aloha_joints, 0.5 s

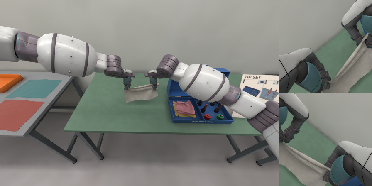R joints 83 40 -64 109 -139 80 -128, 752 -94 171, 0 -1 -100, 99 15 0, 0, tips 14 51 152, 27 64 155, 5 67 156. L joints 130 37 -124 108 55 -48 79, 756 83 172, 1 0 -100, -98 20 -1, 0, tips 19 -47 154, 30 -61 154, 5 -61 155. Torso joints 480. Base. Head 0 44. Camera 198 0 647, 72 0 -69, 0 -100 0
[2.270, 0.644, -2.163, 1.891, 0.952, -0.841, 1.374, 0.00, 0.019, -0.047, 0.154, 0.030, -0.061, 0.154, 0.005, -0.061, 0.155, 1.457, 0.701, -1.113, 1.903, -2.421, 1.396, -2.227, 0.00, 0.014, 0.051, 0.152, 0.027, 0.064, 0.155, 0.005, 0.067, 0.156, 0.480, 0.000, 0.000, 0.000, 0.000, 0.767]

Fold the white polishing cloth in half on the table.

[2.259, 0.644, -2.163, 1.891, 0.938, -0.841, 1.381, 0.00, 0.024, -0.074, 0.143, 0.029, -0.044, 0.147, 0.006, -0.053, 0.151, 1.450, 0.703, -1.117, 1.899, -2.424, 1.381, -2.235, 0.00, 0.024, 0.075, 0.144, 0.028, 0.046, 0.148, 0.006, 0.056, 0.150, 0.480, 0.000, 0.000, 0.000, -0.001, 0.767]
